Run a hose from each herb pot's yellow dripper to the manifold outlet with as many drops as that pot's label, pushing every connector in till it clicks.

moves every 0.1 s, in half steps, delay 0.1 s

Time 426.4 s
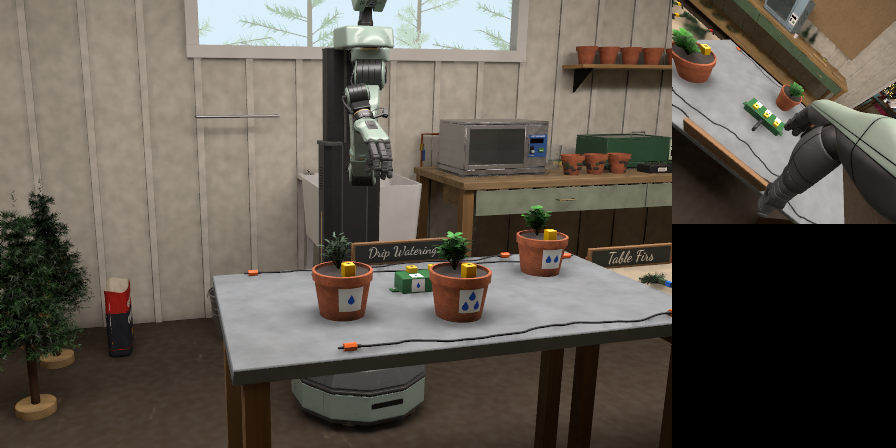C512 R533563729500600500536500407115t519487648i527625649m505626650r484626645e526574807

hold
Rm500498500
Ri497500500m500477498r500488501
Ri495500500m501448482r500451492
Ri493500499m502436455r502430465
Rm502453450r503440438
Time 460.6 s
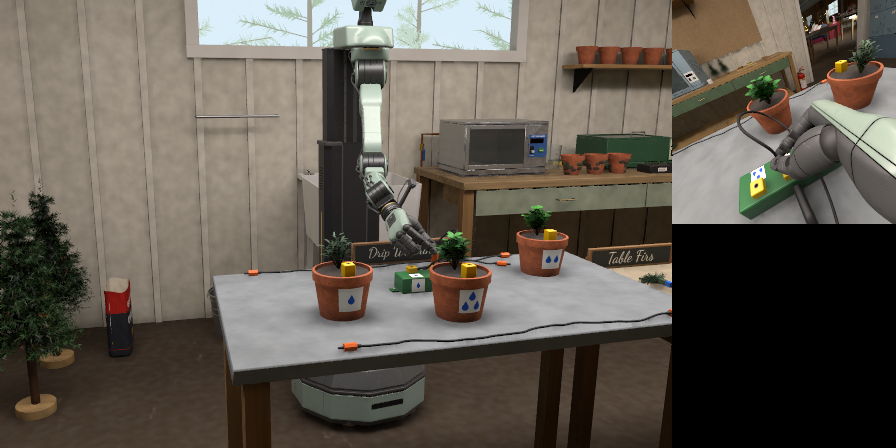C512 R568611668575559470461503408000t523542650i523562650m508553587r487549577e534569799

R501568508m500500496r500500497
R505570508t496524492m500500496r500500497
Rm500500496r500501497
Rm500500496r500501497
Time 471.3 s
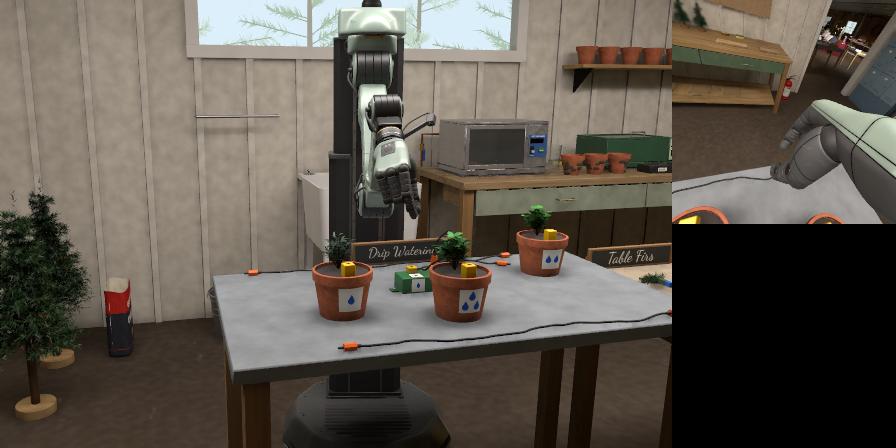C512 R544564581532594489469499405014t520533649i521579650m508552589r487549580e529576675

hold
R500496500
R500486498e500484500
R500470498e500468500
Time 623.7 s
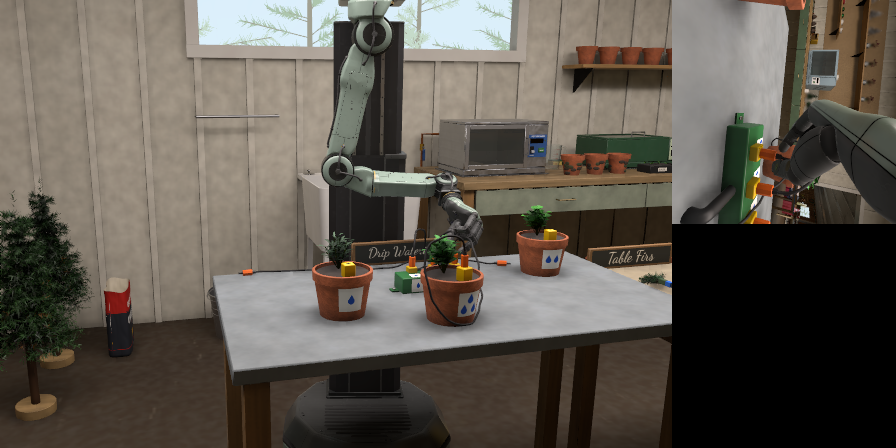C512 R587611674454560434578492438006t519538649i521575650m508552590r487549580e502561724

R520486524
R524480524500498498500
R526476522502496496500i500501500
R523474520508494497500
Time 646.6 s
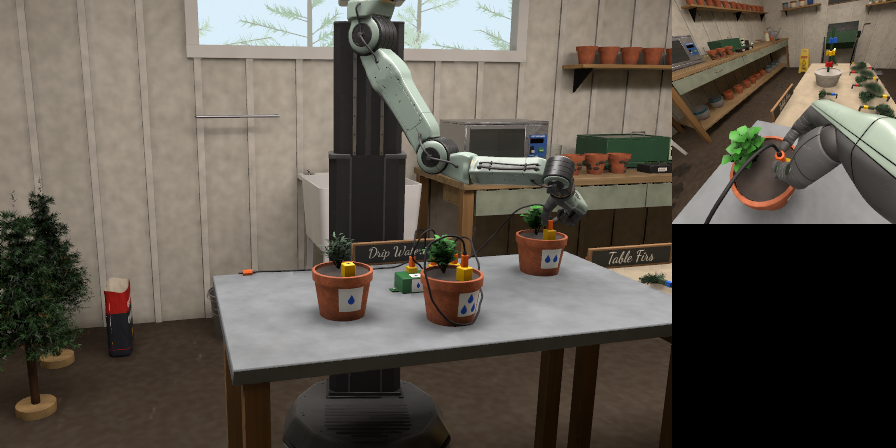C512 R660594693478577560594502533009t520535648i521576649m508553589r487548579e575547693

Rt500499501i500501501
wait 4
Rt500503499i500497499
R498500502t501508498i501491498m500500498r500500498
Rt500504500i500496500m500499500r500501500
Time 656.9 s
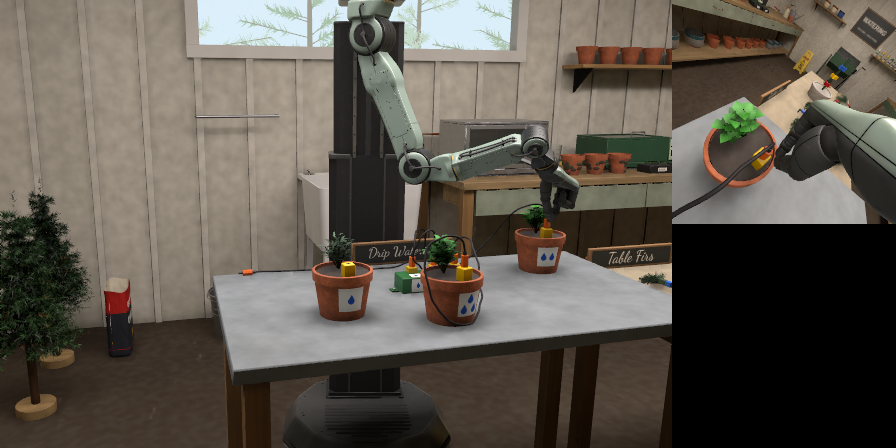C512 R661591694499600509590497544000t520546648i523561650m508553577r486551569e562557708

R516460477496506494500t500496500i499508501m500498509r501497508
R525442464495512492500t500492500i498512501m500499509r500498510
R528430450497520492500t500489501i498513501m500501507
R525426438498528494500t500491501i498510500m500500503
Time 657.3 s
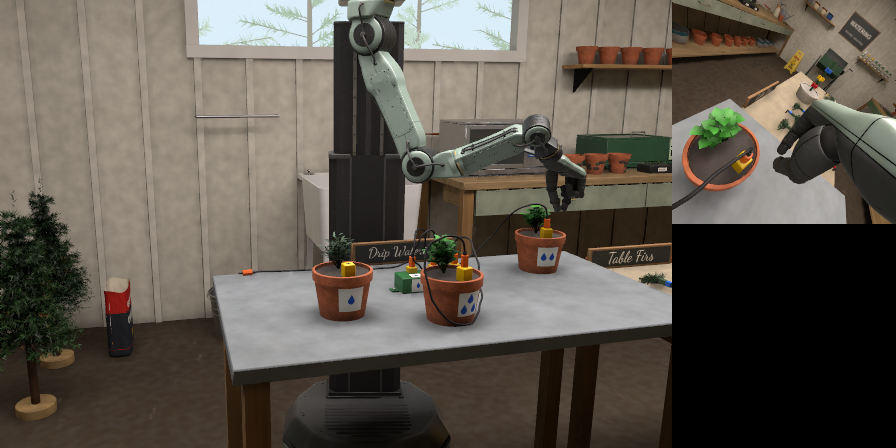C512 R665581688505600506592493538001t519541648i522571650m508551587r487548578e565556706

R519426429498532494500i499505500m500501502
R514432425500536496500
R504436424502538496500
R498440426502538494500
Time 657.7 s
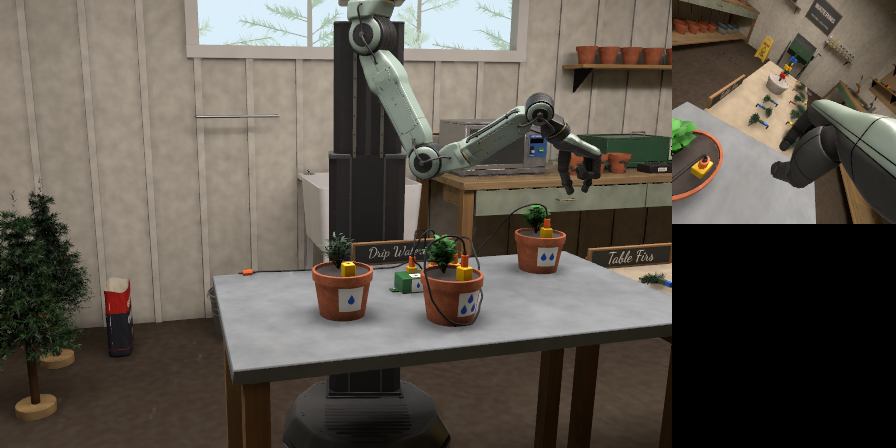C512 R670565672510599505599490513011t519534649i521578650m508552590r486548580e570552701

R489446429502536494500
R483448431504536494500
R477454432504536494500
R471458434504538494500
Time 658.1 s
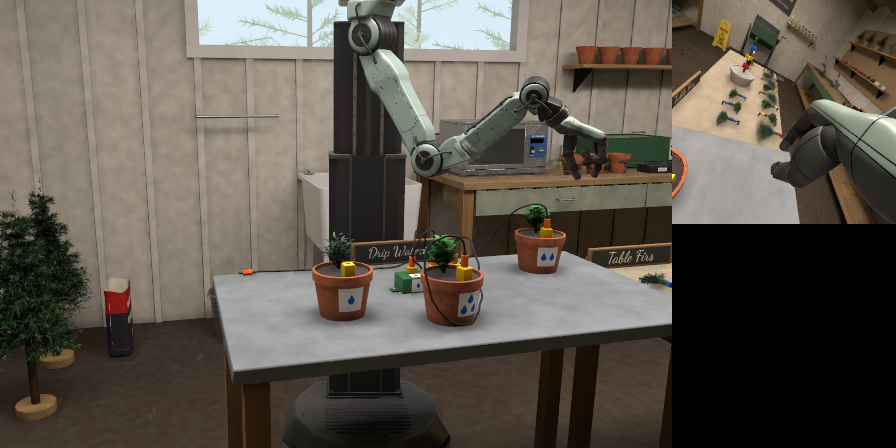C512 R667553656515599505598486485012t519534649i521578650m508552590r486548580e571550695

R467462435504538494500
R463466437504536494500
R459470437506536494500
R456472439507536492500
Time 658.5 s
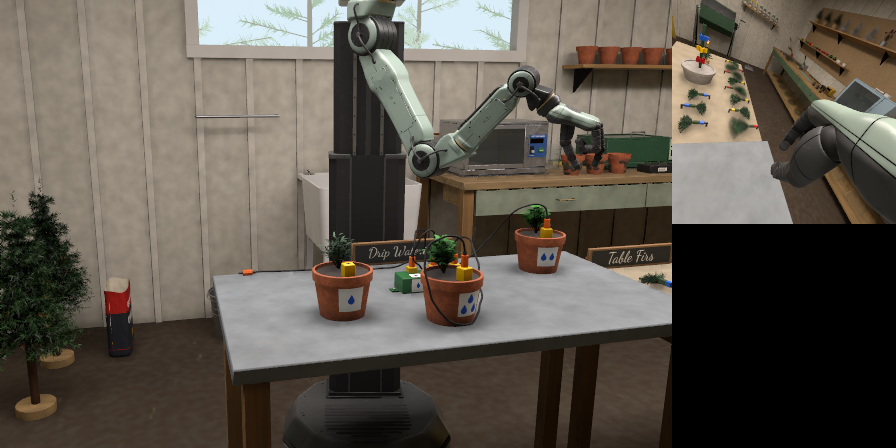C512 R660545642521598504589482458012t519534649i521578650m508552590r486548580e569550692

R452476442507536492500
R448480444507536492500
R446482446507536492500
R446484446507536492500
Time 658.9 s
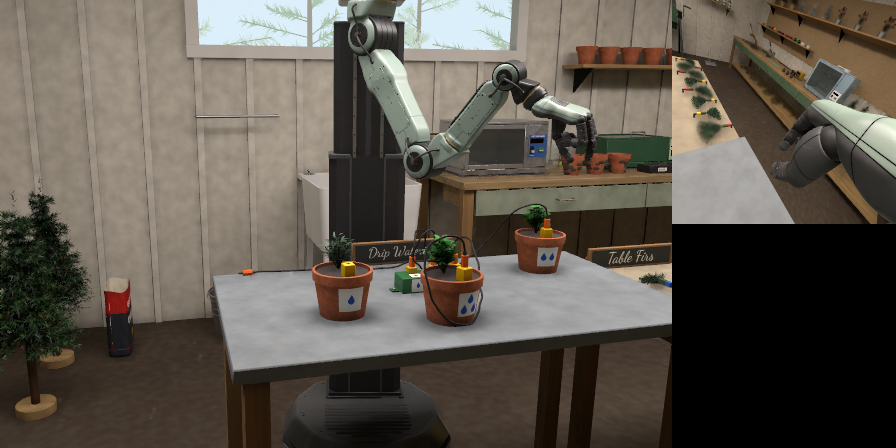C512 R649540629529596503572480434012t519534649i521578650m508552590r486548580e565550689

R442488447509536493500
R440490449509534493500
R437492451507534490500
R437492455507536490500
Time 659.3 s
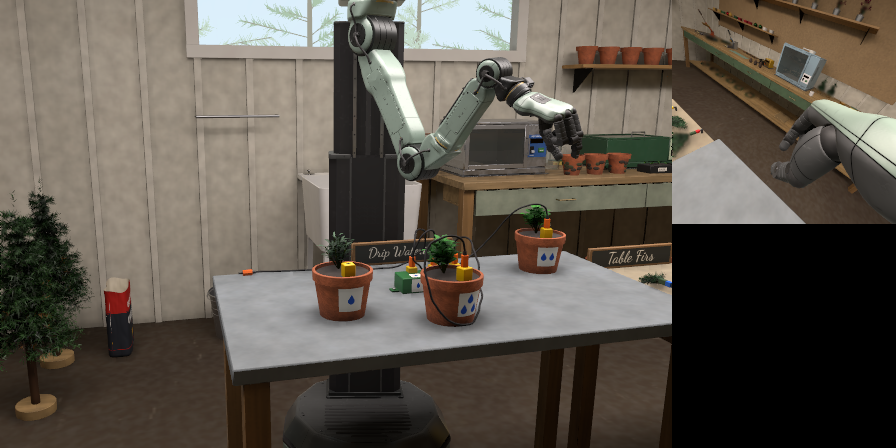C512 R637537617535594501551481416012t519534649i521578650m508552590r486548580e560551687

R435496457507536492500
R433498457507536492500
R431500459507536490500
R429500461507536490500
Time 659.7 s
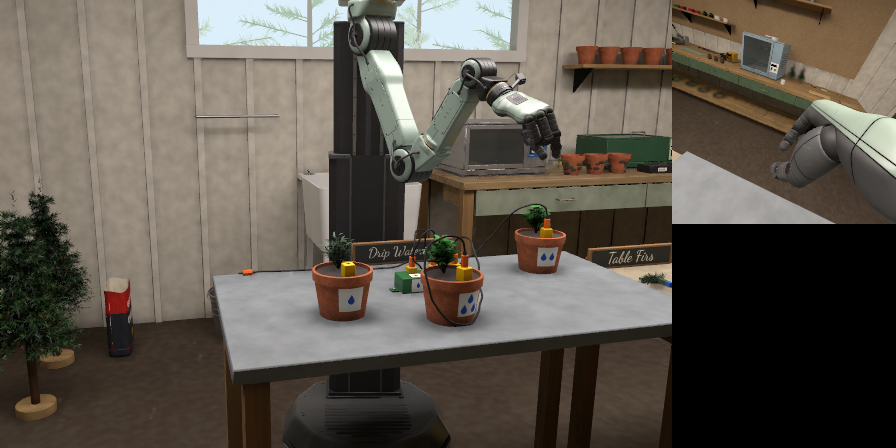C512 R622536607542591495524484404012t519534649i521578650m508552590r486548580e555553687

R426502464507536490500
R426504468507536490500
R424506470507536490500
R424508470507536490500
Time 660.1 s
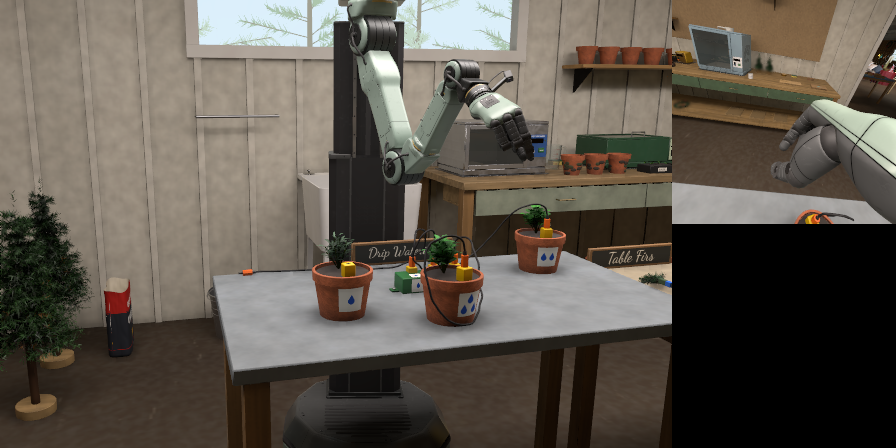C512 R606536599547588488496488401012t519534649i521578650m508552590r486548580e549555687

R422510472507536490500
R422512476507534490500
R419514480505534490500
R419514482505536490500
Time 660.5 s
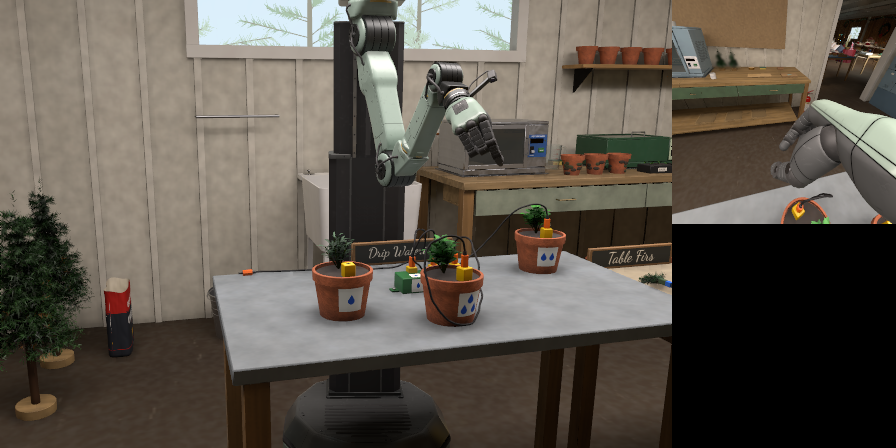C512 R589538593550584480470495405012t519534649i521578650m508552590r486548580e544556689

R419514484505536490500
R417516486505536490500
R417518490505536490500
R418520492505538490500
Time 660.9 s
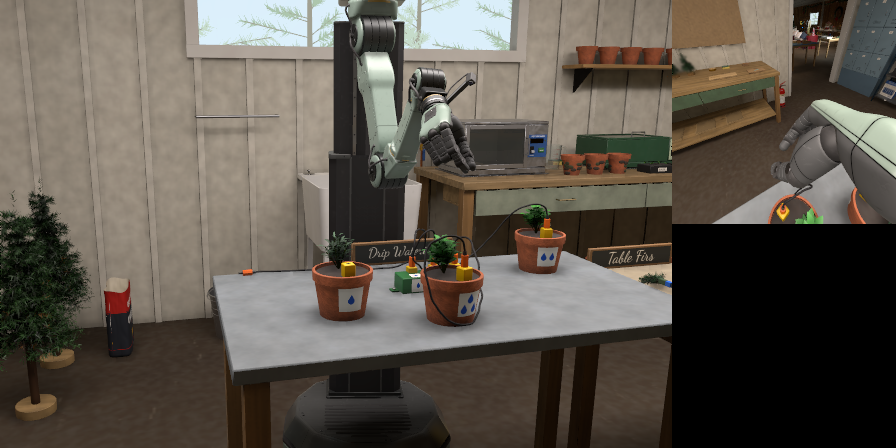C512 R571542589550581469445502417012t519534649i521578650m508552590r486548580e539558692

R418522496505538490500
R416522500503536492500
R415522504503536492500
R417524506505536492500
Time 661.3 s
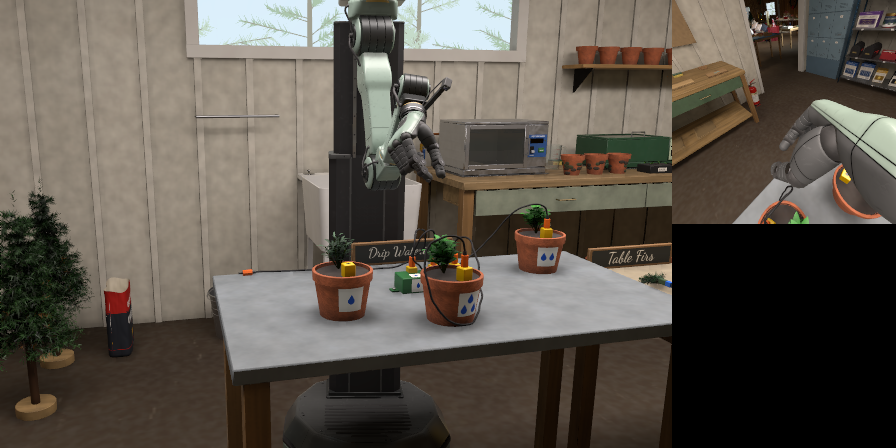C512 R552546588546578458424509435012t519534649i521578650m508552590r486548580e535560695

R417526508503538492500
R417528512503538492500
R419530516503536492500
R418530518502536494500
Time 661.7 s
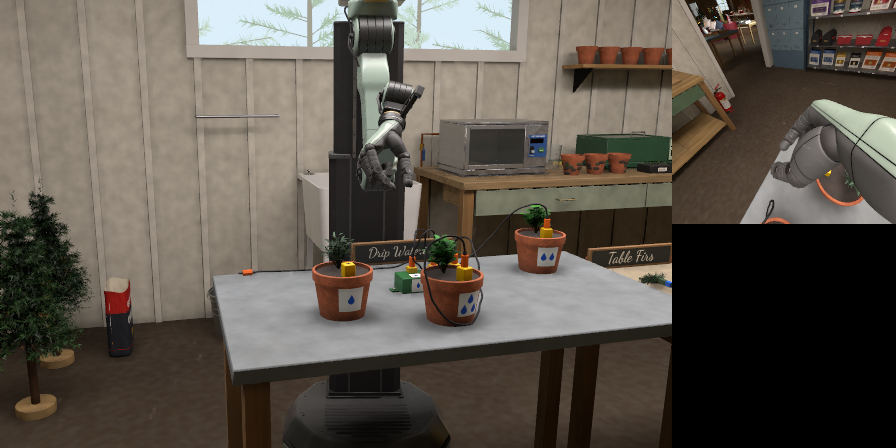C512 R533552589538576448410517459012t519534649i521578650m508552590r486548580e531561700

R418532522502538494500
R420532524502538494500
R422534528502538494500
R423534532502538494500
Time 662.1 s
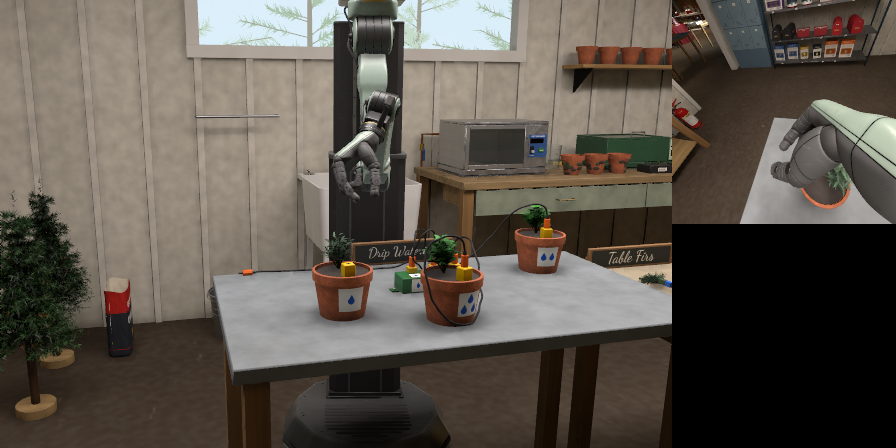C512 R515559594526575440404522486012t519534649i521578650m508552590r486548580e528562705

R423536536502538496500
R425536538502538496500
R429538543502538496500
R430540545502538498500
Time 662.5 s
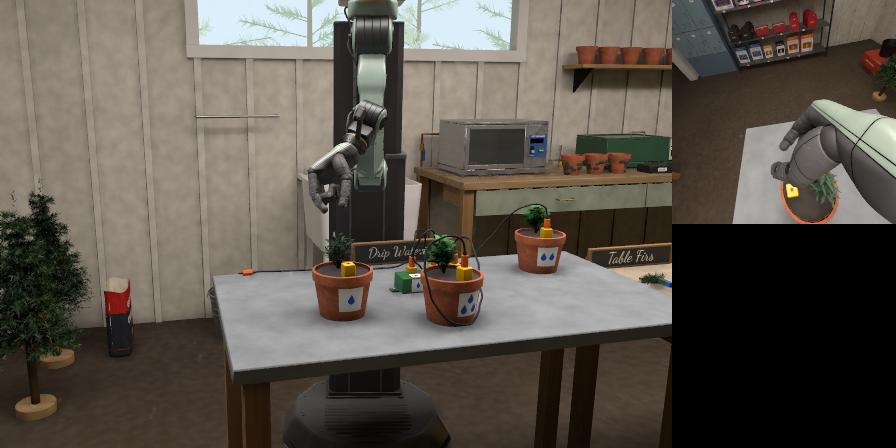C512 R497567602512575435405527514012t519534649i521578650m508552590r486548580e527563710

R432540547502538498500
R434540553502538500500
R438542555502538500500
R441544560502538500500
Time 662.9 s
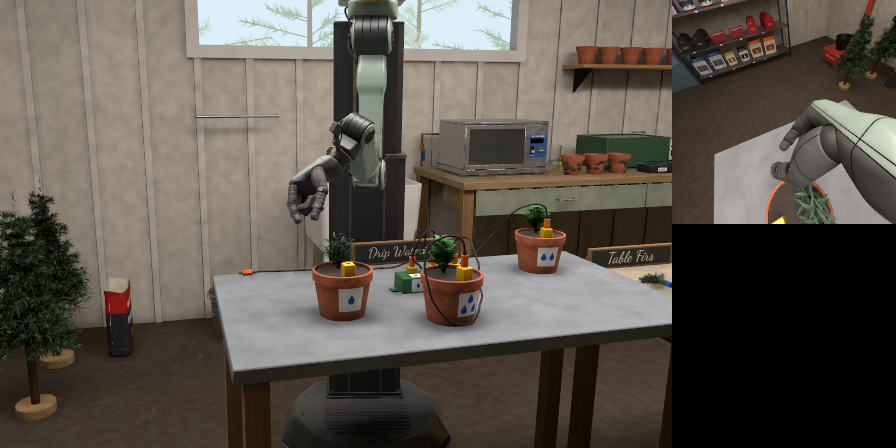C512 R481576613494576435413528540012t519534649i521578650m508552590r486548580e526564716

R443544562504540502500
R445546564504540502500
R451548569504538502500
R454548573504538504500
